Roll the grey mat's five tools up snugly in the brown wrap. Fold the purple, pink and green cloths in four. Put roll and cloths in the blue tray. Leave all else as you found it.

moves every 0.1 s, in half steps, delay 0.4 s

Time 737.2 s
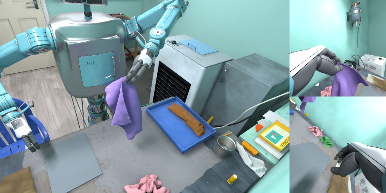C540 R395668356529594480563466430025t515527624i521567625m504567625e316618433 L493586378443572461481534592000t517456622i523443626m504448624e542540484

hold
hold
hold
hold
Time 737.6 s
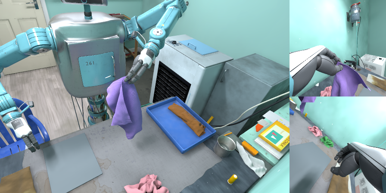C540 R395668356529594480563466430025t515527624i521567625m504567625e316618433 L493586378443572461481534592000t517456622i523443626m504448624e542540484

hold
hold
hold
hold
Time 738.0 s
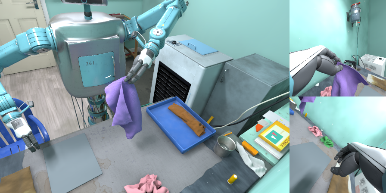C540 R395668356529594480563466430025t515527624i521567625m504567625e316618433 L493586378443572461481534592000t517456622i523443626m504448624e542540484

hold
hold
hold
hold
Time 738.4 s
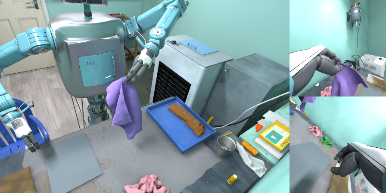C540 R395668356529594480563466430025t515527624i521567625m504567625e316618433 L493586378443572461481534592000t517456622i523443626m504448624e542540484

hold
hold
hold
hold
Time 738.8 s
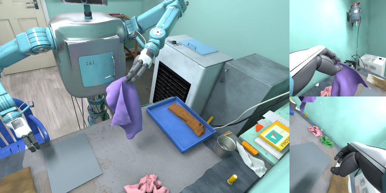C540 R395668356529594480563466430025t515527624i521567625m504567625e316618433 L493586378443572461481534592000t517456622i523443626m504448624e542540484

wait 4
R510498506497496505500t500498500i500502500m500502500
R523498513494490510500t500495500i500504500m500504500
R536500518490484517500
R543500522486480522500
R546498524483480522500
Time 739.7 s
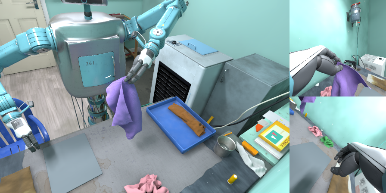C540 R395668356528594480563466430025t515527624i521567625m504567625e316618433 L493586378443572461481534592000t517456622i523443626m504448624e542540484

R548498525483478522500
R548498525481478521500
R548500525479478520500
R548500525478478519500
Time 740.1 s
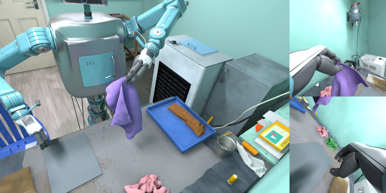C540 R402668360518595475575470441034t515522624i521571625m504571625e318621431 L493586378443572461481534592000t517456622i523443626m504448624e542540484

R547498522478476519500
R547500522477476517500
R547500522475476516500
R546502521476478514500
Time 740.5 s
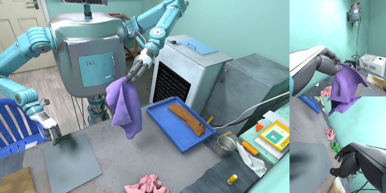C540 R412667364508592463588475458034t515522624i521571625m504571625e323627427 L493586378443572461481534592000t517456622i523443626m504448624e542540484

R546500521476476514500
R546500521475476511500
R545502518474476510500
R543504517475476509500
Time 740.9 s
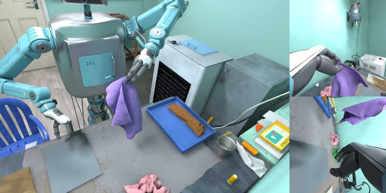C540 R420667368504586450595481476034t515522624i521571625m504571625e328632423 L493586378443572461481534592000t517456622i523443626m504448624e542540484

R543504517473476508500
R543502517473476508500
R541502516473476508500
R541504516474474506500
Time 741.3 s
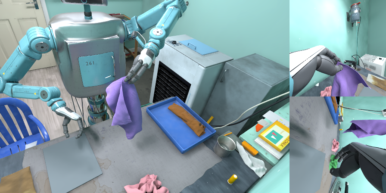C540 R431667372507575434599488498034t515522624i521571625m504571625e334637421 L493586378443572461481534592000t517456622i523443626m504448624e542540484

R540504515473474503500
R541504514474474501500
R541504514474474501500
R540504511472476500500
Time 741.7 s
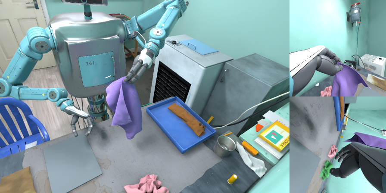C540 R441667375516561422598495517034t515522624i521571625m504571625e339641420 L493586378443572461481534592000t517456622i523443626m504448624e542540484

R540504511473476499500
R541504509473474499500
R542504507473472499500
R541504505474474497500
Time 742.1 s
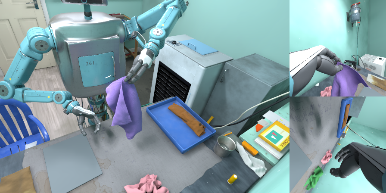C540 R449667377529547417594501533034t515522624i521571625m504571625e342643419 L493586379443572461481534592000t517456622i523443626m504448624e542540484

R541506505475474495500
R541506505475474495500
R540506502475472495500
R541506500475472495500
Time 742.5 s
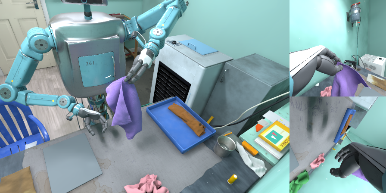C540 R459667379547527416585510551034t515522624i521571625m504571625e345644416 L493586378443572461481534592000t517456622i523443626m504448624e542540484

R542506498476472493500
R542504498476474493500
R542506498477474492500
R543506497477474492500
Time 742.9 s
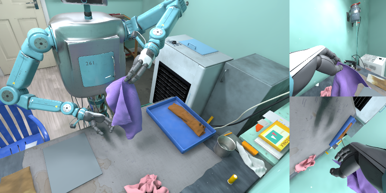C540 R469668380563510423575518564034t515522624i521571625m504571625e350644411 L493586379443572461481534592000t517456622i523443626m504448624e542540484

R539506497479474493500
R531504497485478494500
R523502497489484496500
hold
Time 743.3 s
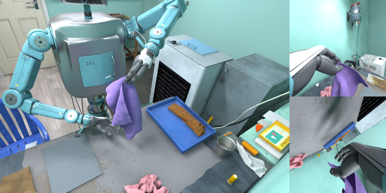C540 R477668381576496435564525572034t515522624i521571625m504571625e357645405 L493586378443572461481534592000t517456622i523443626m504448624e542540484

R503500499
hold
hold
hold
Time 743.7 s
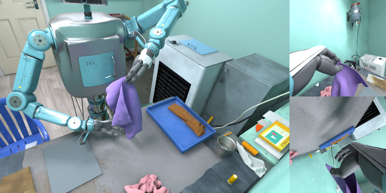C540 R485669380585484449553533578034t515522624i521571625m504571625e364645401 L493586378443572461481534592000t517456622i523443626m504448624e542540484

R510500494
R520498488
R525496484
R524494486
R524496486
R524496486
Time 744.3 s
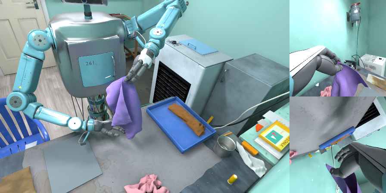C540 R485669380585484449553533578034t515522624i521571625m504571625e365645401 L493586379443572461481534592000t517456622i523443626m504448624e542540484

R524496486
R523496488
hold
R504500497
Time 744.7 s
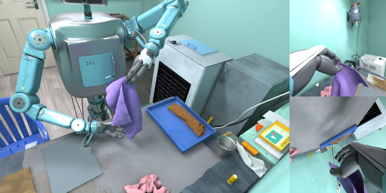C540 R491668377585484449553533578034t515522624i521571625m504571625e370644398 L493586378443572461481534592000t517456622i523443626m504448624e542540484

hold
hold
Rt501506500i500497500m500498500
Rt500502500i500499500
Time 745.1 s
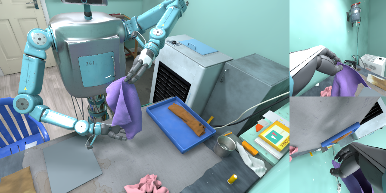C540 R495667374585484449553533578034t515522624i521571625m504571625e375644396 L493586378443572461481534592000t517456622i523443626m504448624e542540484

Rt501504500i500498500
Rt501512497i500492498m500495498
Rt500501500i500499500m500499500
Rt500505499i500496500m500497500
Rt499494502i500503501m500501501
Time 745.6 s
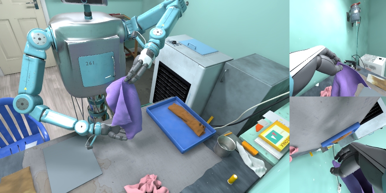C540 R495667374585484449553533578029t515525624i521569625m504570625e375644396 L493586378443572461481534592000t517456622i523443626m504448624e542540484

Rt500505499i500497499m500498499
Rt500498501i500500501m500499500
Rt500502501i500497501m500496501
Rm500497501
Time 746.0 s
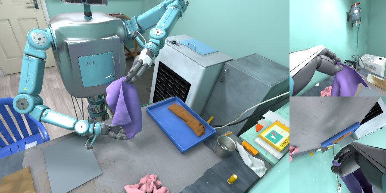C540 R495667374585484449553533578020t515531623i521565625m504567625e375644396 L493586378443572461481534592000t517456622i523443626m504448624e542540484

Rt500503500i500497499m500499500
Rt500501500i500499500m500499500
Ri500499500
Rt500506498i500496499m500497499
Rt500502500i500498500m500498500
